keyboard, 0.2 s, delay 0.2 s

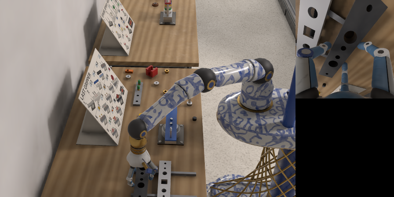R -56 1243 1144, -1 100 0, -100 -1 7, 74, tips 0 -46 146, 39 22 146, -38 22 146. Base. Camera 2142, -1 60 80, 100 2 0

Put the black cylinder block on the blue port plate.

> f1 z10
